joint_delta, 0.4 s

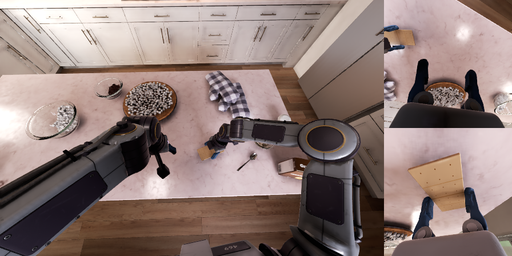R joints 117 23 34 100 25 -26 -114, 394 -134 41, -7 30 -95, -98 -22 0, 61. L joints 155 1 38 105 27 -53 13, 361 74 236, 0 0 -100, 0 100 0, 72. Torso joints 558. Base. Camera 222 -11 666, 44 -8 -89, -17 -99 0

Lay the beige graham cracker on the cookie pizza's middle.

R600522525533549429519497 L499500500500500501500500 B500500500
